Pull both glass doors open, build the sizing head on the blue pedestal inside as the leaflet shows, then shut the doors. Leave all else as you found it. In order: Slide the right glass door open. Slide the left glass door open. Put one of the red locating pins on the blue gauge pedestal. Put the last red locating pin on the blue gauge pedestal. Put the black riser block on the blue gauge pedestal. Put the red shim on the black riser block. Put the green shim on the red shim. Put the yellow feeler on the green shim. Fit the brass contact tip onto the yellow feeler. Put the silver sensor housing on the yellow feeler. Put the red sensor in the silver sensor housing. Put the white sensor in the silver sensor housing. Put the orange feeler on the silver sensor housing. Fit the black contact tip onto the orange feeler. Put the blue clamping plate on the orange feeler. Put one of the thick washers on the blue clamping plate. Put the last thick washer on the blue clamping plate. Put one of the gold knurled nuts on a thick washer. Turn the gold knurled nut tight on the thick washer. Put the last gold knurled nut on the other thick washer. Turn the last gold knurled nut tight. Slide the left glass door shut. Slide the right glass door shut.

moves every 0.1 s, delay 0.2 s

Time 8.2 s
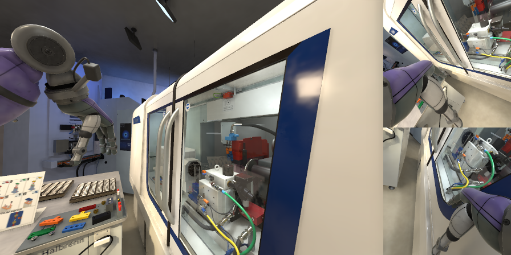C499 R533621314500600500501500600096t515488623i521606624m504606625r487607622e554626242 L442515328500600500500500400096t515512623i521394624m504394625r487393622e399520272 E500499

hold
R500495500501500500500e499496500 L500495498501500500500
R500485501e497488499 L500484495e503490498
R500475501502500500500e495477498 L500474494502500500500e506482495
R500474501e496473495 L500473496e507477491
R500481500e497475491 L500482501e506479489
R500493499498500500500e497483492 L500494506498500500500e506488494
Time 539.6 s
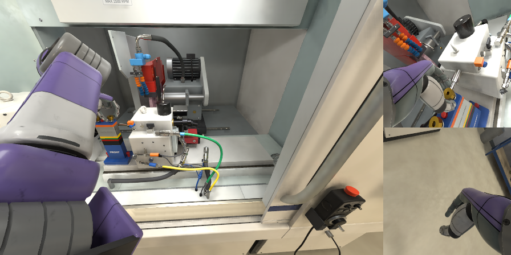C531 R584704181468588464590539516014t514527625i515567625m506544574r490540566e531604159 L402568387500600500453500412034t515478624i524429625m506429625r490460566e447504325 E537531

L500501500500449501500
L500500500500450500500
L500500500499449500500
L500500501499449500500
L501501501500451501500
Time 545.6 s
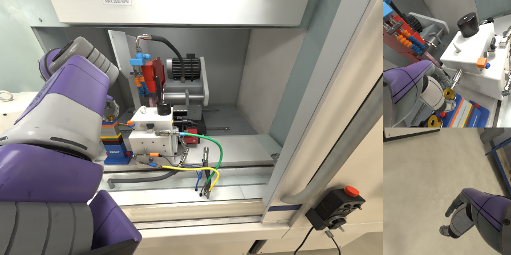C531 R584704181468588464590539516014t514527625i515567625m506544574r490540566e531604159 L402568387500600500459500409034t515478624i523429625m506429625r490459565e451506327 E537531

L500500500500449500500
L500500500500449501500e548514502
L500500501499449501500
L501500501499451501500
L500500501500451501500
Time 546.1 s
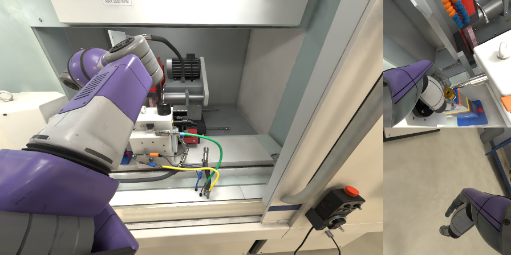C531 R583704181468588464590539516014t514527625i515567625m506544574r490540566e531604159 L402568386500600500547500412034t515478624i523429625m506429625r490460566e476511328 E537531

L500501501500451501500
L500501501499452500500
L500501501499450500500
L499500500500456501500
L499500500500473501500
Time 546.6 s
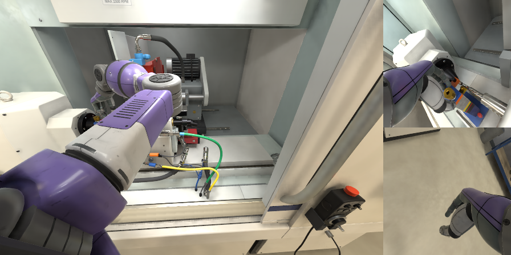C531 R583704181468588464590539516014t514527625i515567625m506544574r490540566e531604159 L402568387501600499597499478034t515478624i523429625m506429625r490460566e480530331 E537531

hold
L500500500
hold
Lt500496500i500504500m500504500
Lt500495500i500505500
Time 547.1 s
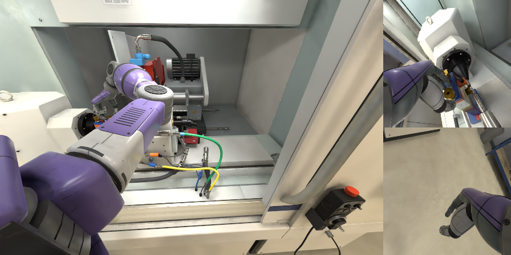C531 R583704181468588464590539516014t514527625i515567625m506544574r490540566e531604159 L402568387500600499599500510034t515478624i523429625m506429625r490460566e475533332 E537531

Li500505500m500504500
Lt500496500i500505500m500504500
Lt500496500i500505500m500504500
Li501500500m500504500
Lt500499500i500502500m501500500
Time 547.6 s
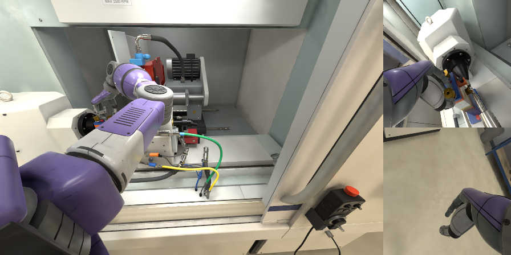C531 R584704181468588464590539516014t514527625i515567625m506544574r490540566e531604159 L402568387500600499600500510023t515473624i524435626m506435625r490460566e475533332 E537531

Lt500494498i499504498m500501499r500500499
Lt500491498i499506499m500503499r500500497
hold
L500500500500508500500i499506499m500504499r500500497e507495498
L501500500500526500500t501491498r500500497
L501500500500542499500
L501500500500549500500r500500497e515468492
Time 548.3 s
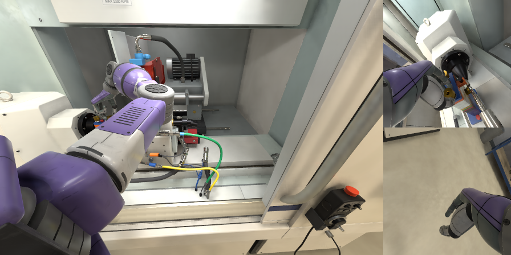C531 R584704181468588464591539516014t514527625i515567625m506544574r490540566e531604159 L402568387500600499600500495020t515472624i524436626m506436625r490459562e478531332 E537531

L500500500501550500500i499506498m500504498
L500500500501549500500r500499497
L500500500500550500500
L500500500500550501500
L500500500500551500500r499499498e457472495
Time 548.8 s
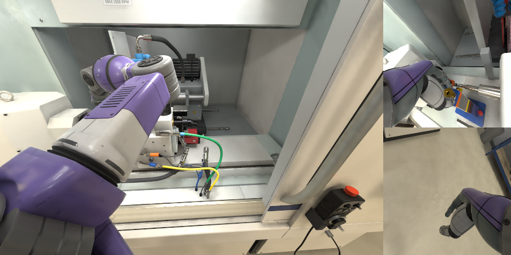C531 R584704182468588464590539516014t514527625i515567625m506544574r490540566e531604159 L402568387500600499561499421020t516471624i524436626m506436625r490459558e477512329 E537531

L501500500500552500500
L500500500501551500500
L500500500501552500500
L500500500500551500500e445509496
L500500500500548500500
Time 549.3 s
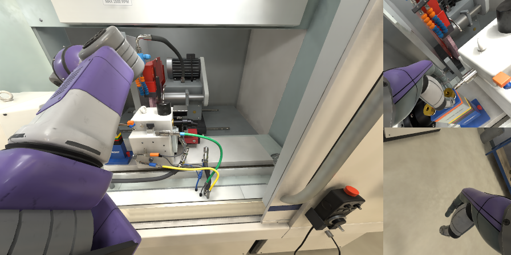C531 R584704181468588464590539516014t514527625i515567625m506544574r490540566e531604159 L402568387499600500475500403020t516472624i523436625m506436624r489458556e453505327 E537531

L500500501500544499500
L500500500500529499500
L500500500500514500500
hold
Lt499490498m500502500r500499500
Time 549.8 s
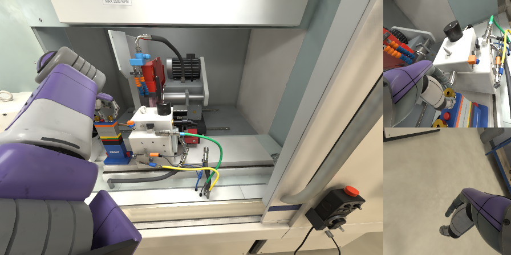C531 R584704181468588464590539516014t514527625i515567625m506544574r490540566e531604159 L402568387499600500423499436020t517472624i523437625m506437624r489458556e433514324 E537531

Lt499491498i500504499
Lt500496499i500502500m500501500
Lt500501500i500499500m500500499r500501500
Lm500499500
Lt500502500i500498500m500498500
Lt500502500i500497500m500497500
Lt500504500i500495500m500495500r500500501
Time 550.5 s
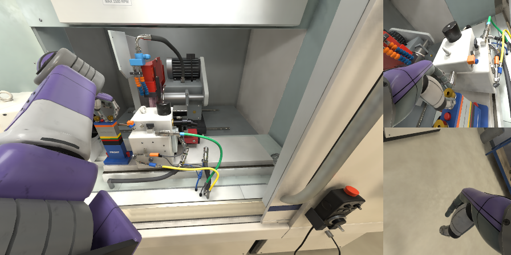C531 R584704181468588464590539516014t514527625i515567625m506544574r490540566e531604159 L402568387499600500423499436024t516474625i524435626m506435625r489458556e433514325 E537531

Lt499504500i500495500r500501505
Li500496500m500497501r500501506
Lt499501500m500498501r501501505
L500500500500499500500r501501505
L500500500500485500500m500499500r500501504
L500500500500467500500e536475504
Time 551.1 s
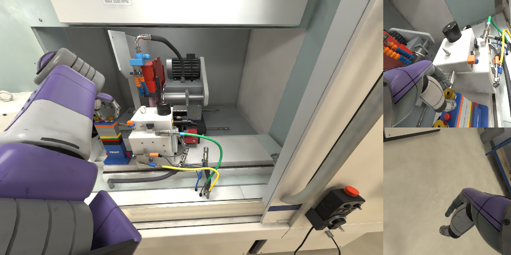C531 R584704181468588464590539516014t514527625i515567625m506544574r490540566e531604159 L402568387499600500423499436034t515478625i524429626m506429626r490459562e433514325 E537531

L502499500500455500500r500500502
L501499499500452500500
L500500500500450501500e553489503
L499501500500448501500
L500500500500449501500
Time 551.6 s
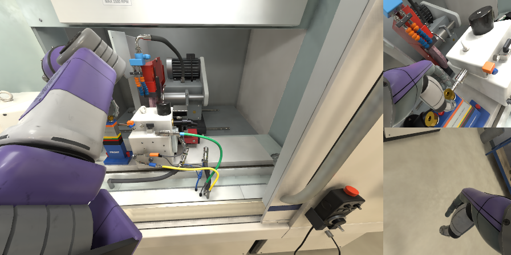C531 R584704181468588464590539516014t514527625i515567625m506544574r490540566e531604159 L402568387500600500478500402034t515478625i524429626m506429625r490460566e456504327 E537531

L500500500500448500500
L501500501500450500500e542525504
L500501501499451501500
L500501501499452501500
L500500501499452501500
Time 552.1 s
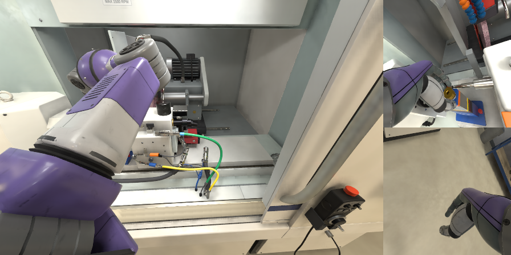C531 R583704181468588464590539516014t514527625i515567625m506544574r490540566e531604159 L402568386501600500563500423034t515478625i524429626m506429625r490460566e479514328 E537531

L500501501500451500500
L500501501500450500500
L499501500500459501500
L499500500500477501500
hold
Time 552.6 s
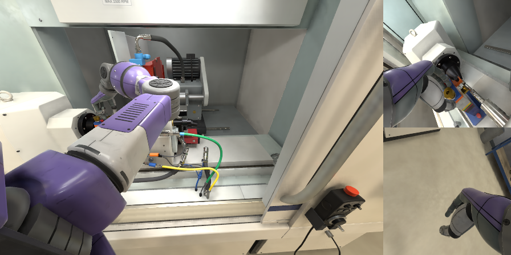C531 R584704181468588464590539516014t514527625i515567625m506544574r490540566e531604159 L402568387500600500600500498034t515478625i524429626m506429625r490460566e477532332 E537531

hold
L500500500500500500500
hold
hold
Lt500494500i500506500m500505500
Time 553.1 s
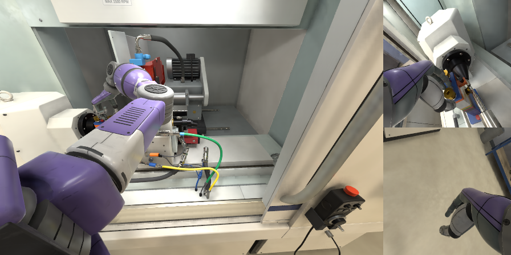C531 R584704181468588464590539516014t514527625i515567625m506544574r490540566e531604159 L402568387500600500599500510034t515478625i524429626m506429625r490460566e475532332 E537531

hold
Lt500494500i500506500m500505500
Lt500495500i500506500m500505500
Lt500500499i500506500m500505500
Li500501500m500506500
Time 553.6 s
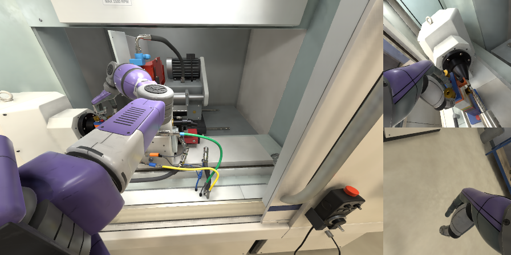C531 R584704181468588464590539516014t514527625i515567625m506544574r490540566e531604159 L402568387500600500599500510023t515473625i524435626m506434625r490460566e475532332 E537531

Lt500495499i499503499m500501499
L501500500t500489498i499504498m500502498r500500498
Lr500500497
Li499505499
L500500500500509500500t501492498m500504499r500500497e507493498
